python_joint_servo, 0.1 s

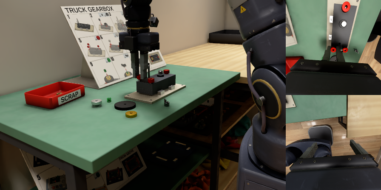R joints -16 -18 -4 108 -21 94 12, 266 -276 217, 0 0 -100, 0 -100 0, 110. L joints -34 36 -20 87 -8 65 113, 488 84 69, 0 0 -100, -100 -2 0, 17. Torso joints 397. Camera -21 703 263, 60 -74 -31, -78 -62 -3
right.servo_j([-0.279, -0.312, -0.070, 1.888, -0.364, 1.638, 0.202])
right.gripper.move(0.110)
left.servo_j([-0.601, 0.627, -0.342, 1.518, -0.148, 1.136, 1.974])
left.gripper.move(0.017)
torso.move(0.397)

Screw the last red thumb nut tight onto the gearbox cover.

right.servo_j([-0.279, -0.311, -0.070, 1.886, -0.364, 1.640, 0.202])
left.servo_j([-0.597, 0.631, -0.338, 1.523, -0.148, 1.126, 1.976])
left.gripper.move(0.010)
